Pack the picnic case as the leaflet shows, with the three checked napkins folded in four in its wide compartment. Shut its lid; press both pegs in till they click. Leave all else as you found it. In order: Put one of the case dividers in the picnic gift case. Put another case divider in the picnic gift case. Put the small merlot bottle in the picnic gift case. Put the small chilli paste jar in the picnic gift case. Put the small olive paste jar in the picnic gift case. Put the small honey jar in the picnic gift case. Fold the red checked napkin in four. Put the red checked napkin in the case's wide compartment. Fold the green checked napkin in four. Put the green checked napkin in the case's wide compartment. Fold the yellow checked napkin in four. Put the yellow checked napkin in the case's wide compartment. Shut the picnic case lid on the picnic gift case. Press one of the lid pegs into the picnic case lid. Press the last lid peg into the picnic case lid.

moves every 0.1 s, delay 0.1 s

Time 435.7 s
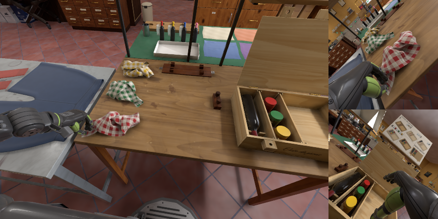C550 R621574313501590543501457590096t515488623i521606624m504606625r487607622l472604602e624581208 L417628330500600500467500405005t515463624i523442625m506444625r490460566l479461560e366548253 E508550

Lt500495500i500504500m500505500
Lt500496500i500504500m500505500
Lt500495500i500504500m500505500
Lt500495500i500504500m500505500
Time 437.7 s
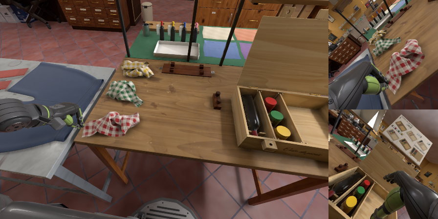C550 R621574313501590543501457590096t515488623i521606624m504606625r487607622l472604602e624581208 L417616329500600502475502403000t514459625i523452625m507450625r490460565l479461558e366543247 E508550

Lt500497499i501496501
Lt500507501i502488503m499503497
Lt500523502i502468504m498512479
Lt498540501i497456502m499512462r500500501l500500501
Lt501543497i494459498m501502457
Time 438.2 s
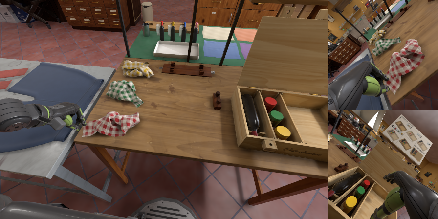C550 R621574313501590543501457590096t515488623i521606624m504606625r487607622l472604602e624581208 L417616329500600502475502403011t514473627i525434629m505459612r490460565l479461558e366543247 E508550

Lt501531496i492470495m501496473
Lt501517496i494483495
Lt500507498m500498496
hold
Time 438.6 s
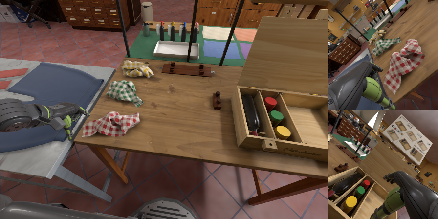C550 R621574313501590543501457590096t515488623i521606624m504606625r487607622l472604602e624581208 L417616329500600502475502403068t515511624i516398625m506458577r490460566l479461559e366543247 E508550

L500500501t500488501i499509500
Lt500485501i499512500
Lt500486501i500512500
Lt500489500i500511500
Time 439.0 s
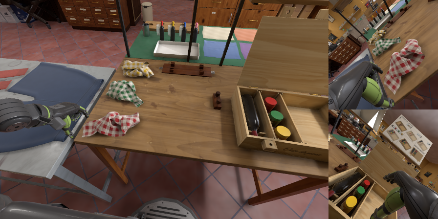C550 R621574313501590543501457590096t515488623i521606624m504606625r487607622l472604602e624581208 L417616329500600502475502403052t515499624i515408625m506456574r490460566l479461559e366543247 E508550

Lt500488500i500513500
Lt500488500i500512500
Lt500489500i500511500
Lt500491500i500505500
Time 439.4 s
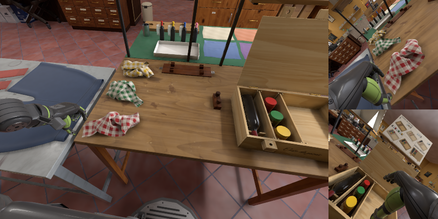C550 R621574313501590543501457590096t515488623i521606624m504606625r487607622l472604602e624581208 L417616329500600502475502403031t515486625i515422625m506457574r490460566l479461559e366543247 E508550

Lt500498500i500504500
Lt500498500
Li500505499
Lt500498500i500501500
L500500501
L500501501
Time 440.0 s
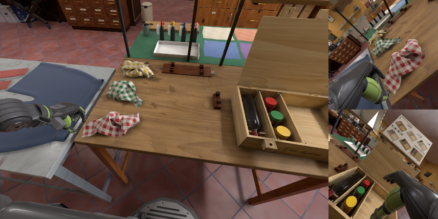C550 R621574313501590543501457590096t515488623i521606624m504606625r487607622l472604602e624581208 L417616329500600502475502403022t515480625i515429625m506457574r490460566l479461559e366543247 E508550

hold
L500501501
L500502501
L500502501
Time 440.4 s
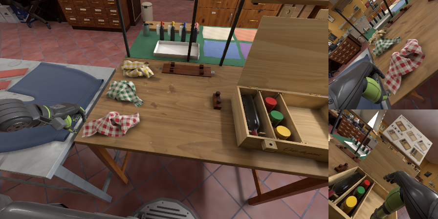C550 R621574313501590543501457590096t515488623i521606624m504606625r487607622l472604602e624581208 L417616329500600502475502403022t515479625i515428625m506457574r490460566l479461559e366543247 E508550

L500501501
L500501502
hold
L501501501
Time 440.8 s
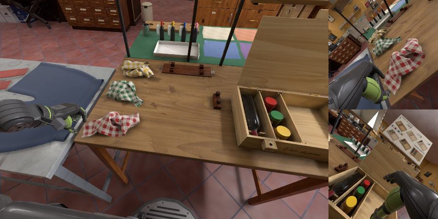C550 R621574313501590543501457590096t515488623i521606624m504606625r487607622l472604602e624581208 L417617329500600502475502403022t515479625i515428625m506457574r490460566l479461559e366543248 E508550

L501501501
L500502501
hold
L500501501
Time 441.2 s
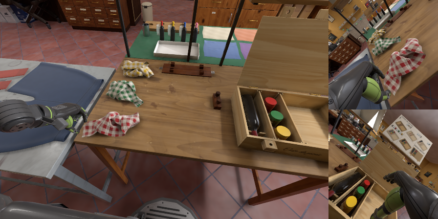C550 R621574313501590543501457590096t515488623i521606624m504606625r487607622l472604602e624581208 L417618330500600502475502403022t515479625i515428625m506457574r490460566l479461559e366544249 E508550

L500501502
hold
L500501501
hold
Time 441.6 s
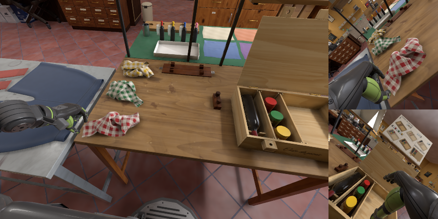C550 R621574313501590543501457590096t515488623i521606624m504606625r487607622l472604602e624581207 L417618330500600502475502403022t515479625i515428625m506457574r490460566l479461559e366544249 E508550

hold
hold
L501504500500502500500
L502509500500504500500
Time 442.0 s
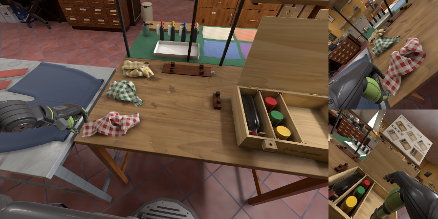C550 R621574313501590543501457590096t515488623i521606624m504606625r487607622l472604602e624581208 L417619330500600502475502403022t515479625i515428625m506457574r490460566l479461559e366544249 E508550

L503511500500505500500
L503511499500506500500
L503511499500506500500
L503510500500505500500
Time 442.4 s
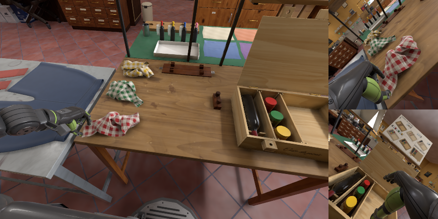C550 R621574313501590543501457590096t515488623i521606624m504606625r487607622l472604602e624581207 L418624330501600502467502406022t515479625i515428625m506457574r490460566l479461559e366545251 E508550

hold
L500501500
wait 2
L500501500
L500502500
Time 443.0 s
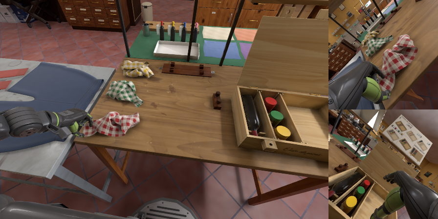C550 R621574313501590543501457590096t515488623i521606624m504606625r487607622l472604602e624581208 L419626330501600502464502407022t515479625i515428625m506457574r490460566l479461559e366546252 E508550

L500502500
L500502501
L500502501
L500502500
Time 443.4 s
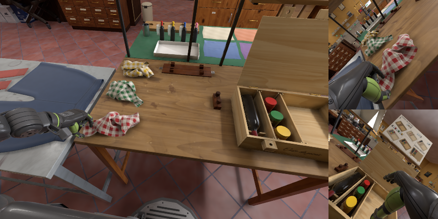C550 R621574313501590543501457590096t515488623i521606624m504606625r487607622l472604602e624581207 L419627330501600502464502407022t515479625i515428625m506457574r490460566l479461559e366547252 E508550

L500502500
L500502500
L500502501
L500503501
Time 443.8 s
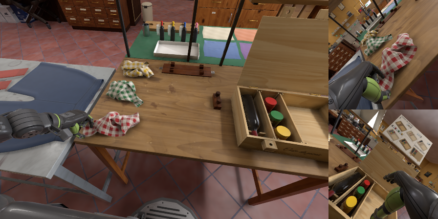C550 R621574313501590543501457590096t515488623i521606624m504606625r487607622l472604602e624581207 L419628329501600502464502407022t515479625i515428625m506457574r490460566l479461559e366547253 E508550

L500503500
L500500500
hold
hold
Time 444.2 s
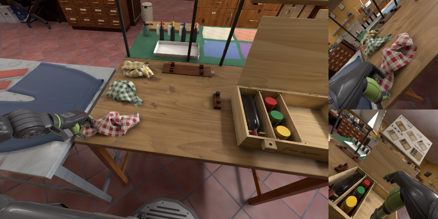C550 R621574313501590543501457590096t515488623i521606624m504606625r487607622l472604602e624581208 L419628330501600502464502407022t515479625i515428625m506457574r490460566l479461559e366547253 E508550

hold
hold
hold
Lt501500500
L500501500
L500502500
L500503500
hold
hold
Li499499500
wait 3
Lt501495500i500505500
L499504501
hold
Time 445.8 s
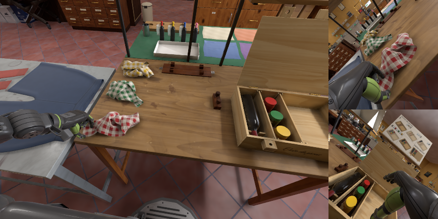C550 R621574313501590543501457590096t515488623i521606624m504606625r487607622l472604602e624581208 L419628330501600502464502407021t514479624i515428625m506457574r490460566l479461559e366547253 E508550

L500503501t500494500i500506500
Lt500494500
Lt500494500i500506500
L499503500t500494500i501507500
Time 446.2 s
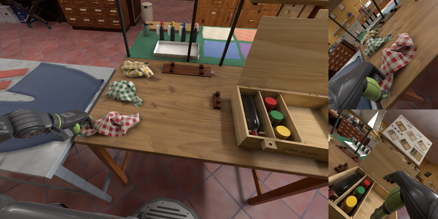C550 R621574313501590543501457590096t515488623i521606624m504606625r487607622l472604602e624581208 L419628330501600502464502407016t515475625i515433626m506457574r490460566l479461559e366547253 E508550

Lt500493500i501507500
Lt500494499i501507499
Lt500494499i501508499
L499504499t500494499i501507499
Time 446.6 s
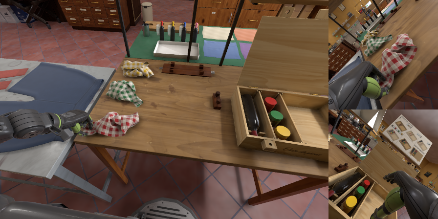C550 R621574313501590543502457590096t515488623i521606624m504606625r487607622l472604602e624581208 L419628330501600503464503407006t515469625i515438626m506457574r490460566l479461559e366547253 E508550

Lt500496500
Lt500497500i500505500
Lt500496500i500505500
L498504499t500496500i500500499
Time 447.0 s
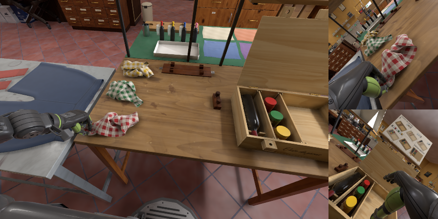C550 R621574313501590543502457590096t515488623i521606624m504606625r487607622l472604602e624581208 L419628330501600503464503407000t515464624i516443626m506457574r490460566l479461559e366547253 E508550

Lt500495500
Lt500495500
Lt500494500
Lt500494499i500499500
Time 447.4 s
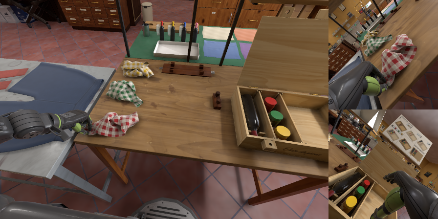C550 R621574313501590543501457590096t515488623i521606624m504606625r487607622l472604602e624581208 L419628330501600503464503407000t515460625i516443625m506456574r490460566l479461559e366547253 E508550

L499504500t500494499
Lt501495498i501504499
Lt501492497i501508498m500500497r500500498l500499498
Lt501490496i501510497r500500497l501500497
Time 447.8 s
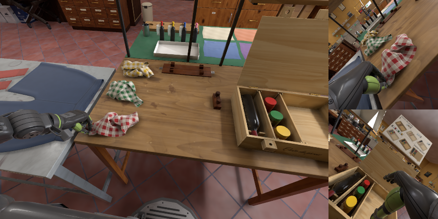C550 R621574313501590543501457590096t515488623i521606624m504606625r487607622l472604602e624581208 L419628330501600503464503407000t515457625i516442625m506456574r490460566l479461559e366547253 E508550

L499503500m500500497l501499497
Lm500500497r500500497l501499497
L499503500m500500497r500500497
L499504500m500500497l500500498
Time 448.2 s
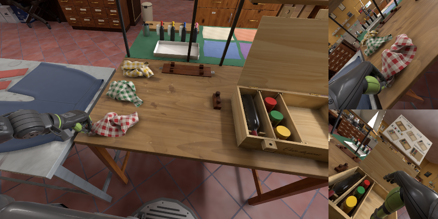C550 R621574313501590543502457590096t515488623i521606624m504606625r487607622l472604602e624581208 L419628330501600503464503407000t515454624i516444625m506456570r491460562l479460555e366547253 E508550

Lm500500497r499500497l500500498
Lm500500497l500500498
Lm500500497r500499497l500499498
Lm500500497r500499498l500499498
Lm500500497r500499498
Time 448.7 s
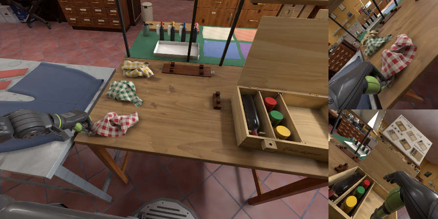C550 R621574313501590543501457590096t515488623i521606624m504606625r487607622l472604602e624581208 L419628330501600503464503407000t515454624i516445625m506456566r490459558l479459552e366547253 E508550

Lr500499499l500499499
L499503500m500499498
Lr500499499
Lr499499499
L499504499r499499499
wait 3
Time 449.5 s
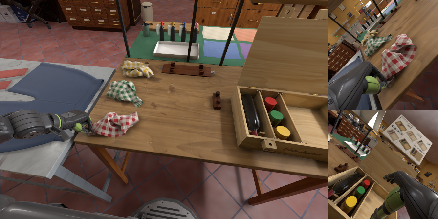C550 R621574313501590543501457590096t515488623i521606624m504606625r487607622l472604602e624581208 L419628330501600503464503407000t515454624i516444625m506455563r490457556l478458551e366547253 E508550

hold
L499503500
hold
L499504500
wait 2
Lt502489496i502510496m500500501
Lt503479490i504520491m500501502r500500501l500501501
Lt505470483i506529484m500501501
Lt505469482
Lm500499499r500499499l501500499
Lt506471483i506529483
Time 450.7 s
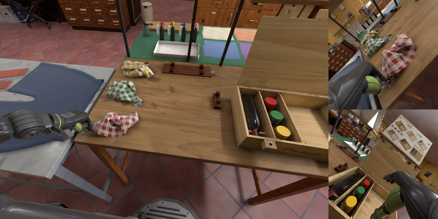C550 R621574313501590543502457590096t515488623i521606624m504606625r487607622l472604602e624581208 L419629330501600503464503407000t513452623i516445624m506455564r490457557l478459552e366547253 E508550

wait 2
L499500500
L499499499
L499496499
L500493500
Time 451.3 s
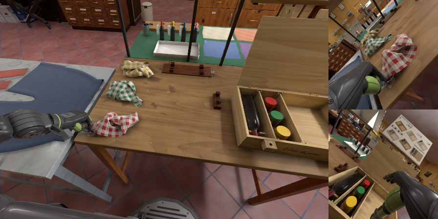C550 R621574313501590543501457590096t515488623i521606624m504606625r487607622l472604602e624581207 L419628330501600502464502407000t512452623i517445624m506455563r490457556l478459551e366547253 E508550

L500490501
L501489500
L500489500
L500489500
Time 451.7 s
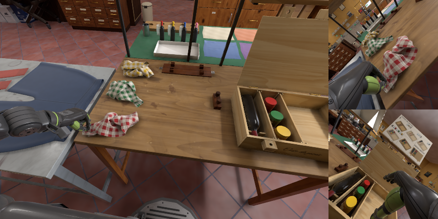C550 R621574313501590543501457590096t515488623i521606624m504606625r487607622l472604602e624581207 L419625329501600502464502407000t512452622i517445624m506455563r490457556l478459551e366546252 E508550

L500490500
L500492501
L500494501
L500496500
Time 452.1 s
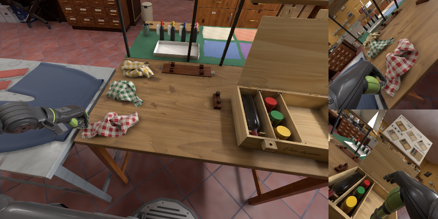C550 R621574313501590543501457590096t515488623i521606624m504606625r487607622l472604602e624581208 L419621330501600502464502407000t512452622i517445624m506455563r490457556l478459551e366544250 E508550

L500498500t506479489i504522489m500499497r500499498l500499499
Lt505487493i503514494l500499498
Lt503496497i501505498r500499498
Lt502502500i500498501l500499499
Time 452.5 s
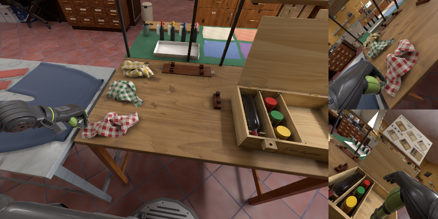C550 R621574313501590543501457590096t515488623i521606624m504606625r487607622l472604602e624581208 L419620329501600502464502407000t513453623i517445624m506454561r490456555l478458550e366544250 E508550

Lt501502500m500501501r500500501l500500501
Lt501508501i500494501m500502504r500501501
L500500501500499500500t500518501i499487501m500502509r500501505l502503505
L500500501500497500500t500524501i498483501r500503507l501503506
